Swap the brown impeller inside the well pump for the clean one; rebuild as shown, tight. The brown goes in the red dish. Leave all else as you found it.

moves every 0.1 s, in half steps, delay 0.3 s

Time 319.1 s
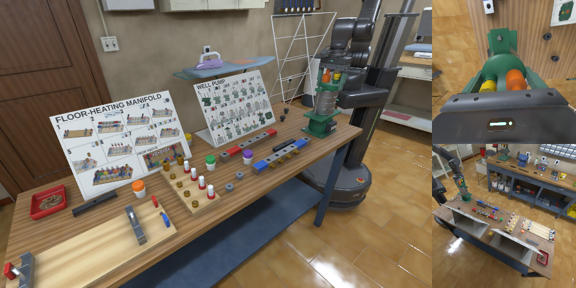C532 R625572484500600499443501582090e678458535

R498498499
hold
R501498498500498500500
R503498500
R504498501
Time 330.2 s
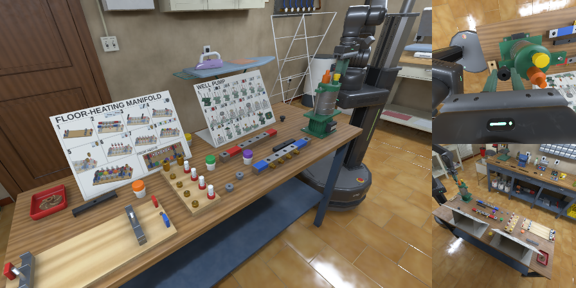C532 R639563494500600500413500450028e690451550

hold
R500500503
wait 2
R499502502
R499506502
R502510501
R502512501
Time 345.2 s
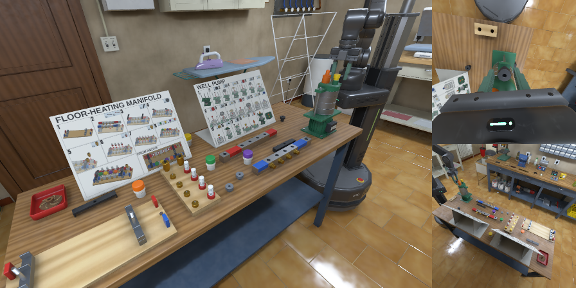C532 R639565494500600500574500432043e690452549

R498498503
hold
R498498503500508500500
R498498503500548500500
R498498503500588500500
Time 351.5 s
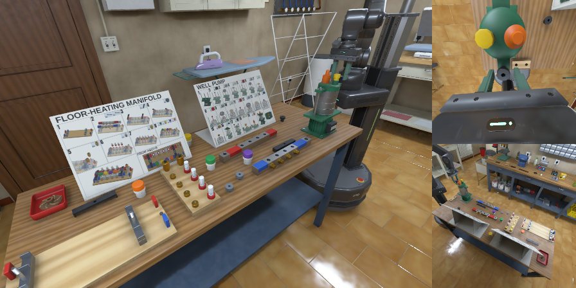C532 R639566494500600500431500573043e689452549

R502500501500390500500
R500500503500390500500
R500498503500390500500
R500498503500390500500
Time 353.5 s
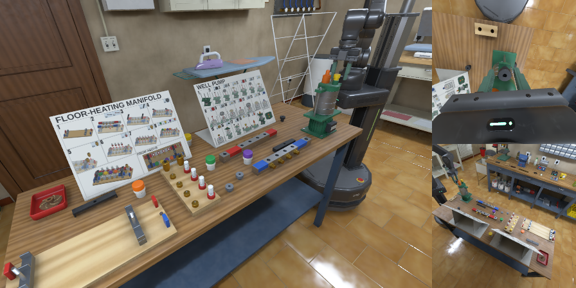C532 R639566494500600500574500432043e689452549

hold
R498498503500526500500
R498498503500570500500
R498498503500600500500
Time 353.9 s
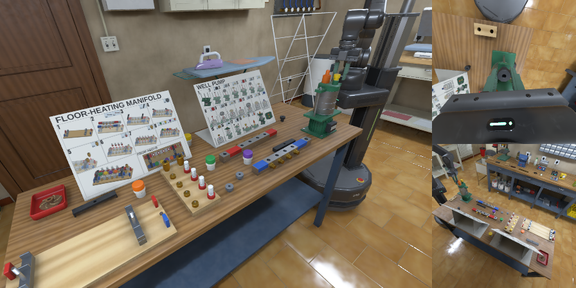C532 R639566494500600500574500433028e689452548

R498498503500610500500
R496498505500612500500
R496498505500614500500
R498498506500614500500
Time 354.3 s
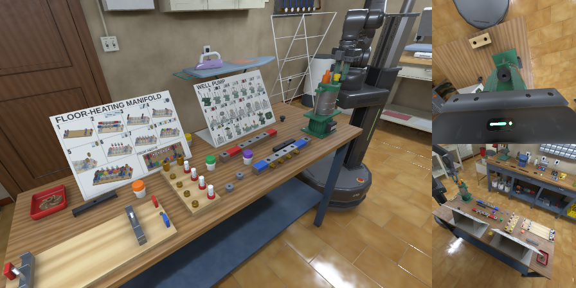C532 R639566494500600500529500404028e689452548

R498498506500612500500
R498498506502612501500
R498498506502612501500
R497498508500612500500
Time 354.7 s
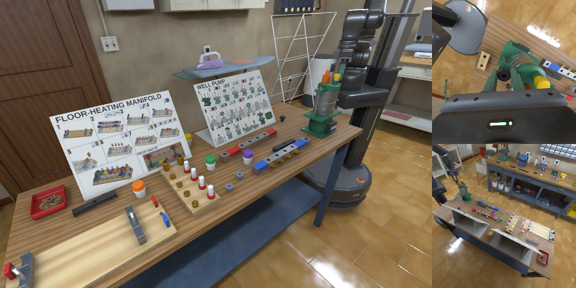C532 R639566493500600500448500415028e689452549

R498498509500612500500
R498498509502612501500
R500498507503614500500
R500498507501614498500
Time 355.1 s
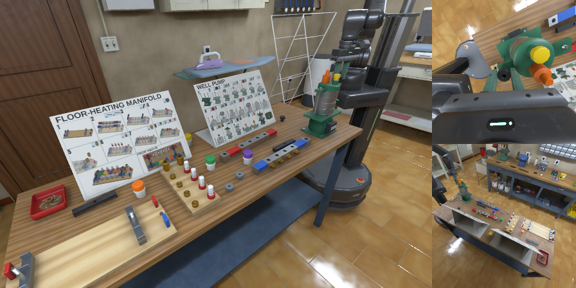C532 R639566493500600499404500471028e689452549

R500498507501612498500
R501498508501612498500
R501498508501612498500
R502498507501612498500
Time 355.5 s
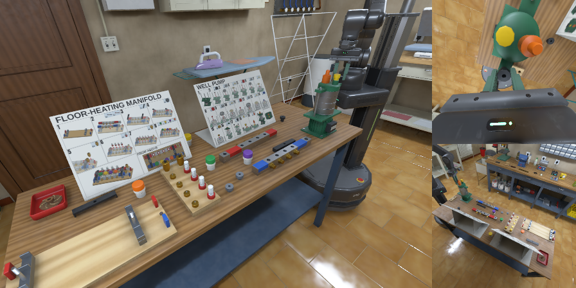C532 R639566493500600499420500560028e689452549

R502498507501612498500
R502498507500612500500
R501498506500612500500
R501498506500614500500
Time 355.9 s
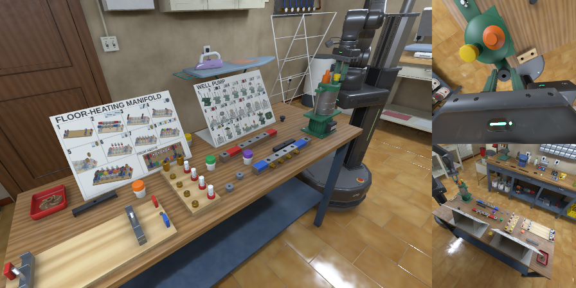C532 R639566494500600500491500600028e689452548

R501498506500614500500
R502498504500612500500
R502498504500612500500
R500498503500612500500
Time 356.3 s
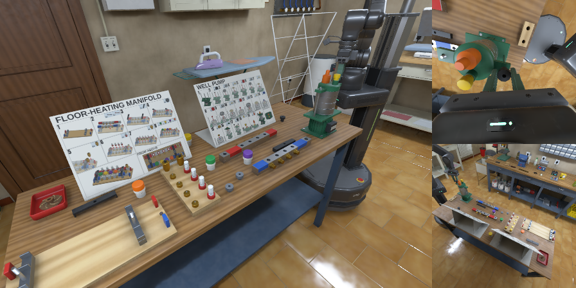C532 R639566494500600500568500573028e689452548

R500498503500612500500
R500498503500586500500
R499498504500542500500
hold
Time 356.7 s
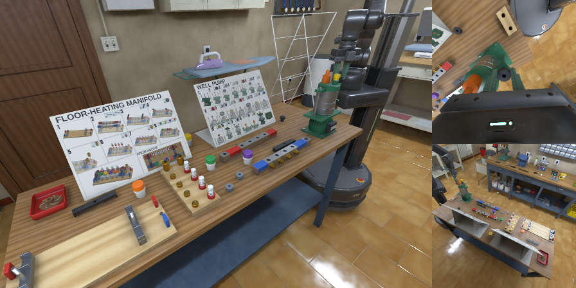C532 R639566494500600500600500499028e689452548

hold
R499498504500500500515
hold
hold
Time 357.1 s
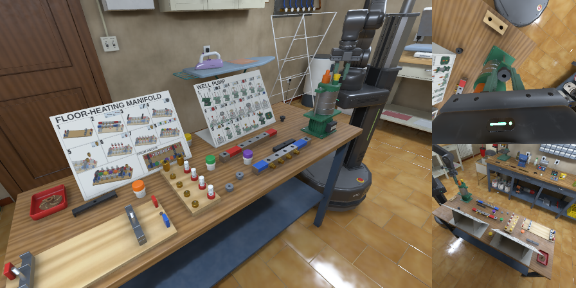C532 R639566494500600500595500470028e689452548

hold
R500500500500492500500
R500500500500452500500
R502498501500412500500
R500498503498394499500
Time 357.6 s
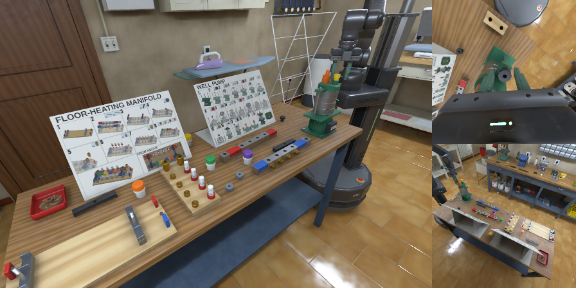C532 R639566494500600500595500470043e689452548

R500498503498390499500
R500500503500388500500
R502500501500388500500
R500500500500390500500
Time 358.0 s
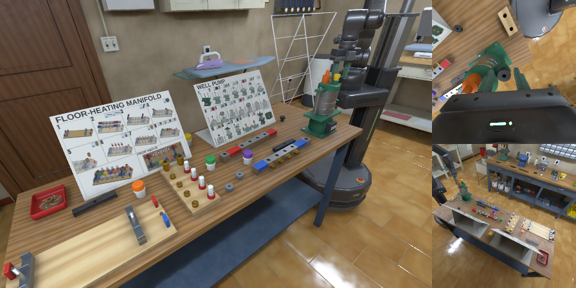C532 R639566494500600500597500524043e689452548

R499498502500390500500
R500498503500390500500
R500498503500390500500
R500500503500388500500
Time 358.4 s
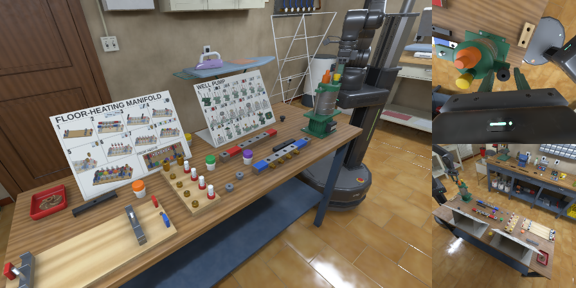C532 R639566494500600500547500588043e689452548

R502500501500388500500
R502498501500390500500
R499498502500390500500
R499500502500390500500
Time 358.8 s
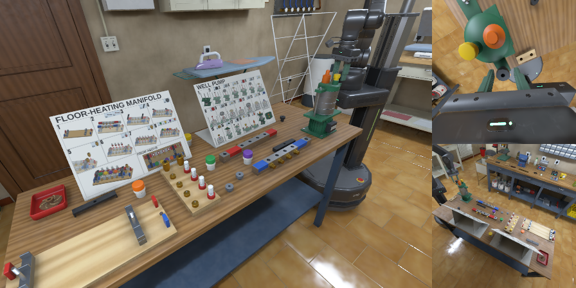C532 R639566494500600500466500594043e689452548

R500500503500390500500
R502498501500390500500
R502498501500390500500
R499500502500388500500
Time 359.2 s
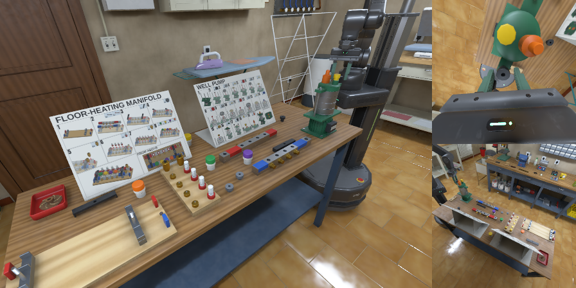C532 R639566494500600500408500539043e689452548

R500500503500388500500
R500498503500390500500
R502498501500390500500
R499500502500390500500
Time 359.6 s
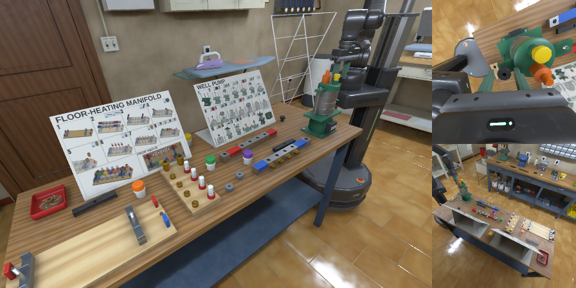C532 R639566494500600500410500457043e689452548

R500500503500390500500
R500498503500390500500
R502498501500388500500
R500500500500388500500
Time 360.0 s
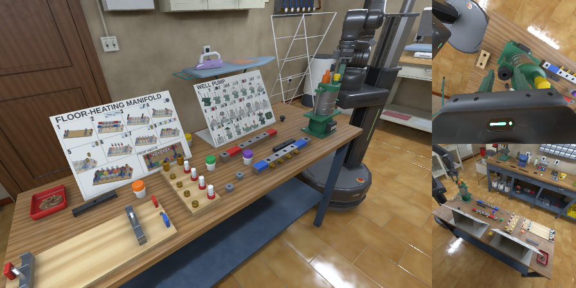C532 R639566494500600500471500404043e689452548

R500500503500398500500
R500498503498436499500
hold
hold
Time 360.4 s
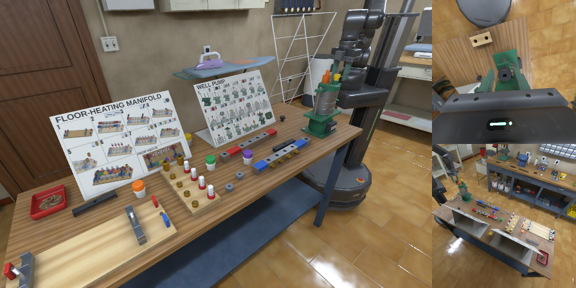C532 R639566494500600501551500414043e689452548

R500500503500500500460
R500500503500500500460
R499500502500500500460
R500498500500500500463
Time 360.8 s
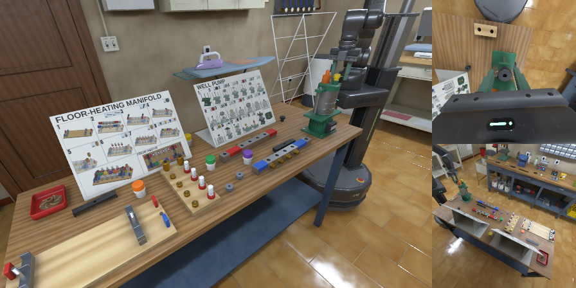C532 R639566494500600500573500432043e689452548

hold
hold
R498498503499508502500
R498498503499546502500
R498500503502588501500
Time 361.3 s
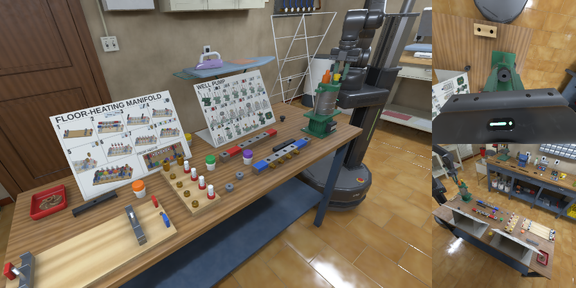C532 R639566494501600500574500432027e689452548

R498500503502608501500
R496500505500612500500
R496500505500612500500
R496498505500612500500
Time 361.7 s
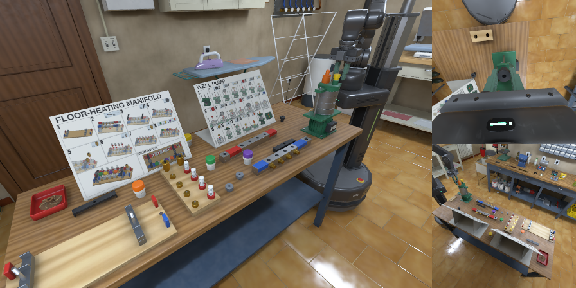C532 R640566494500600500547500412027e689452549

R496498505500612500500
R495500506500612500500
R497500508500614500500
R497500508500614500500
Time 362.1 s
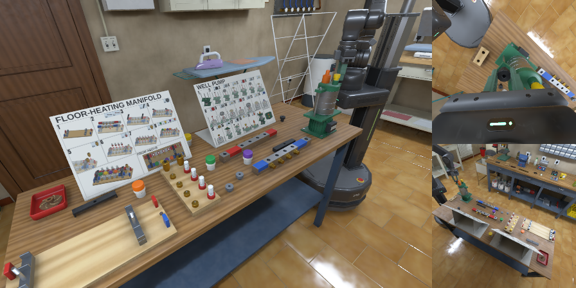C532 R640566493500600500477500403027e690452549

R498500509500612500500
R498500509501612498500
R498500509501612498500
R500500510503612500500
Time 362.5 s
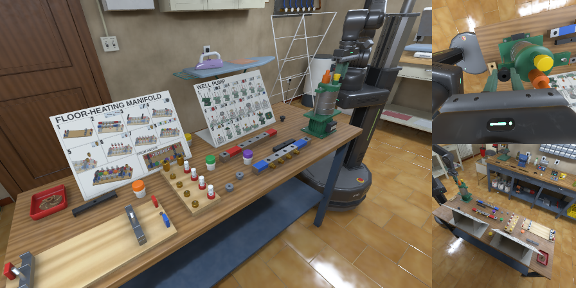C532 R639566493500600499408500461027e689452548

R500500510501612498500
R501500508501612498500
R501500508501614498500
R501498508501614498500
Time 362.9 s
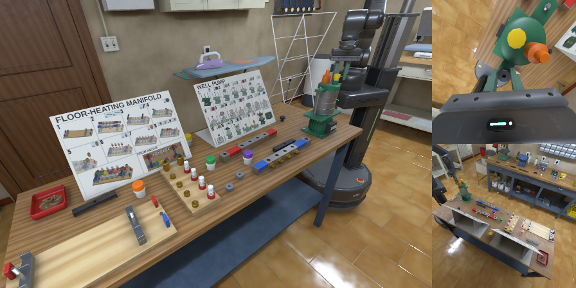C532 R639566493500600499405500532027e689452548

R502498507501612498500
R502498507501612498500
R502498507500612497500
R504500505500612497500
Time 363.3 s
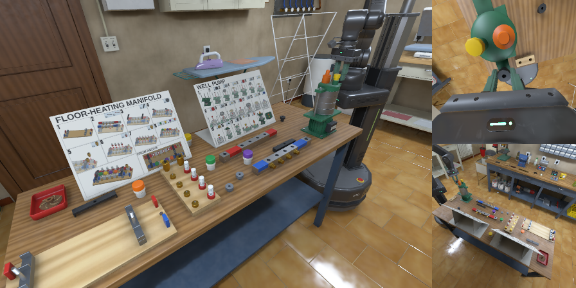C532 R639566493499600500471500596027e689452548

R504500505498612499500
R502500504500612500500
R502500504500612500500
R500500503500612500500
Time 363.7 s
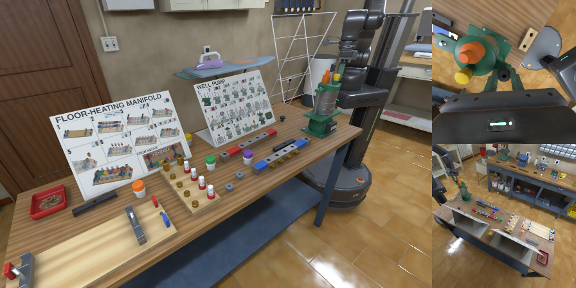C532 R639566494500600500542500591027e689452548

R500500503500612500500
R500500503500604500500
R499500502500564500500
R499498502500522500500
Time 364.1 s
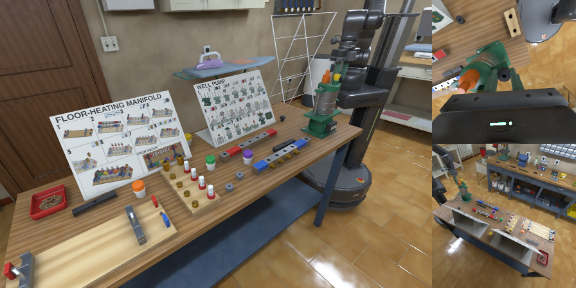C532 R639566494500600500595500530027e689452548

hold
hold
R499498502500500500516
hold
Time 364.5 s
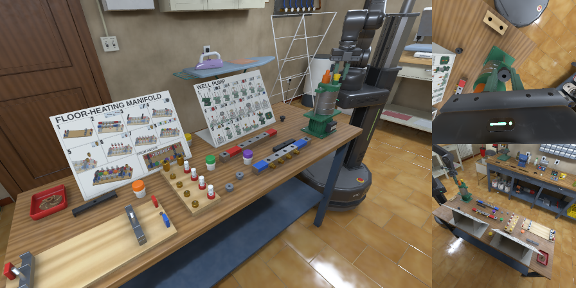C532 R639566494500600500595500470027e689452548

hold
hold
hold
R500500503
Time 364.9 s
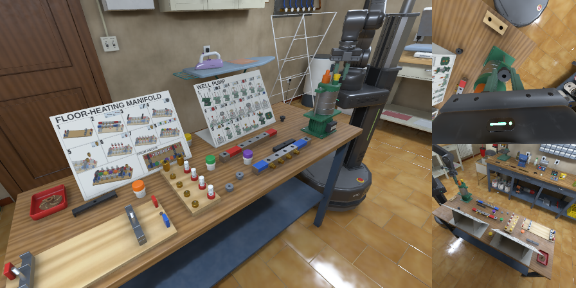C532 R639566494500600501595500470031e689452548

R500500503500492500500
R500500503500454500500
R502500501500414500500
R502498501500396500500
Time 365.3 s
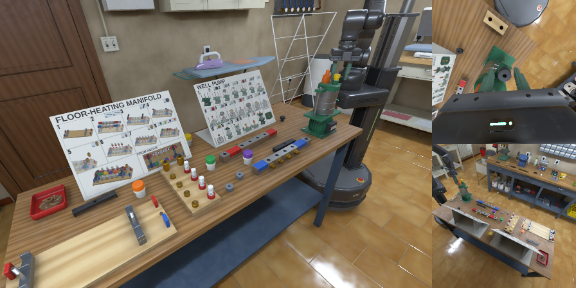C532 R639566494500600501596500471043e689452548

R499498502498392499500
R499498502498392499500
R500500503500392500500
R502500501500392500500
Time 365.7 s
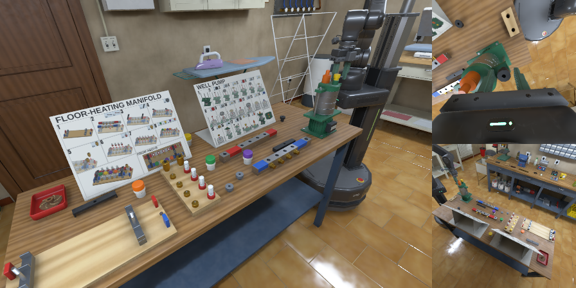C532 R639566494500600501595500533043e689452548

R502498501500392500500
R499498502500392500500
R500500503500392500500
R500500503500392500500
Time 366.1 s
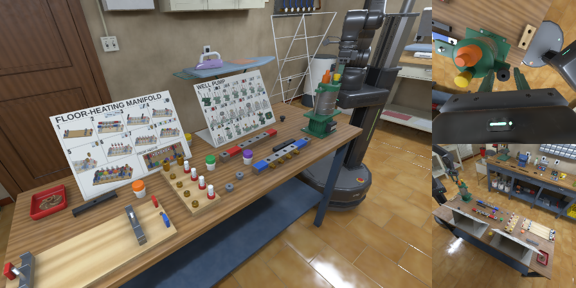C532 R639566494500600500541500591043e689452548

R502498501500392500500
R500498500500392500500
R499500502500392500500
R500500503500392500500
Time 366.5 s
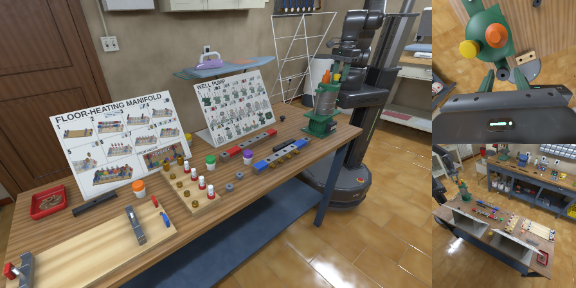C532 R639566494500600500462500592043e689452548

R500498503500392500500
R502498501500392500500
R502500501500392500500
R500500503500392500500
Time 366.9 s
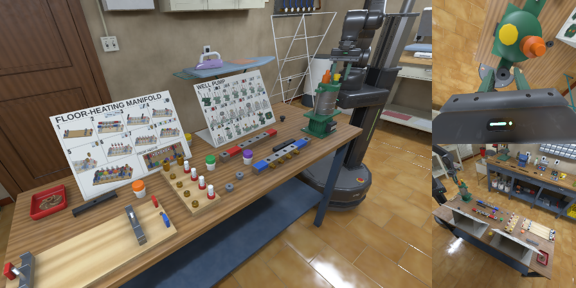C532 R639566494500600500411500545043e689452548

R499498502500392500500
R499498502500392500500
R500500503500392500500
R500500503500392500500
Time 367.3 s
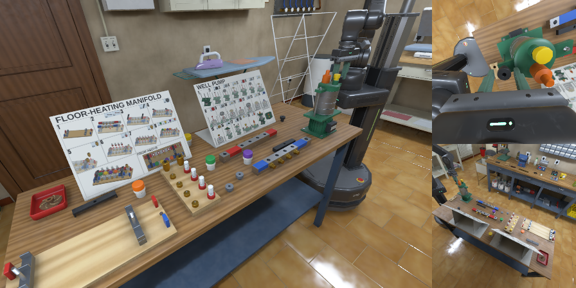C532 R639566494500600500410500456043e689452548

R502498501500392500500
R502498501500392500500
R500500503500392500500
R499500502500394500500
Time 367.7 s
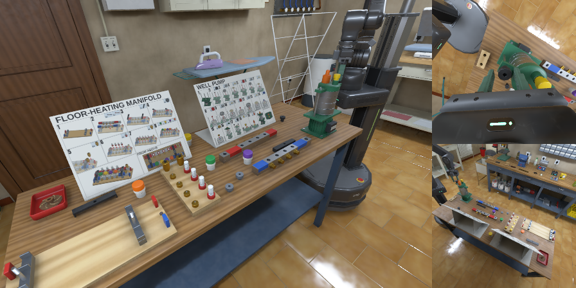C532 R639566494500600500470500405043e689452548

R499500502500400500500
R502498501500436500500
hold
hold
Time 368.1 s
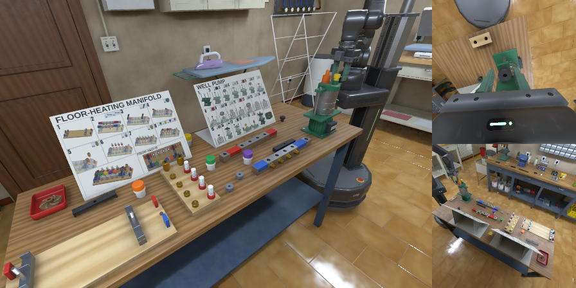C532 R639566494500600501548500412043e689452548

R500500503498500499460
R499500502498500499460
R499498502500500500460
hold
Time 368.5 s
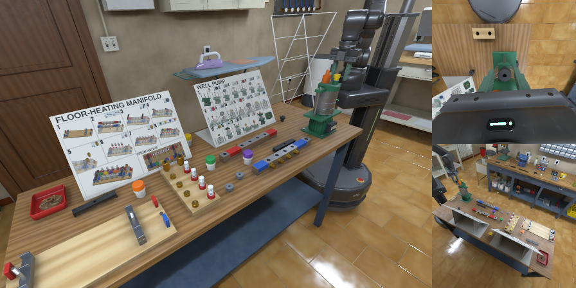C532 R639566494500600501563501423043e689452548

R499498504500500500471
hold
R499500504500508500500
R499500504500544500500
R499500504500582500500
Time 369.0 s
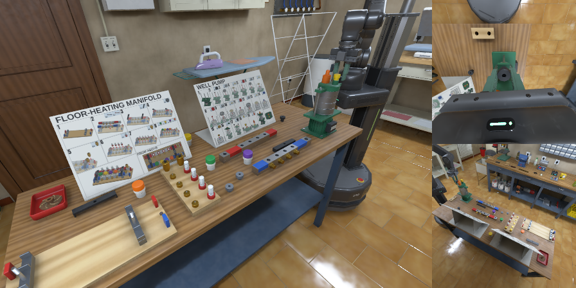C532 R639566494501600500564500423028e689452548

R499500504502598501500
R499500504502602501500
R498500506500604500500
R498500506502604501500
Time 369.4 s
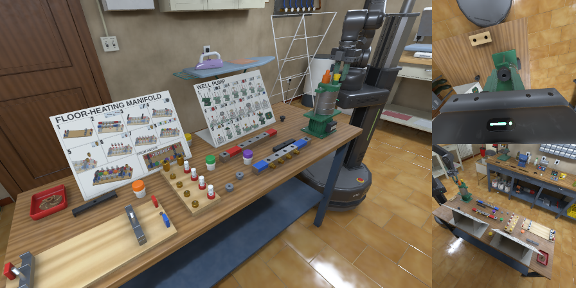C532 R639566494501600500537500407028e689452548

R498500506502602501500
R498500506500602500500
R498500506500602500500
R498500506500604500500
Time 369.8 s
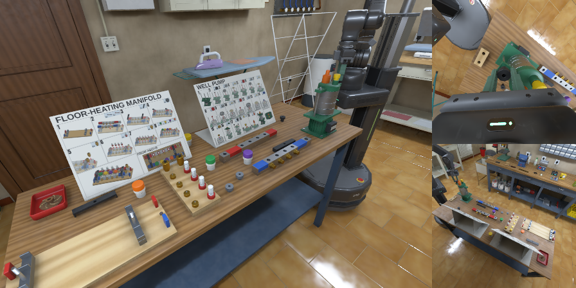C532 R639566494500600500462500407028e689452548

R498500506500604500500
R500500507501602498500
R500500507501602498500
R500500507501604498500
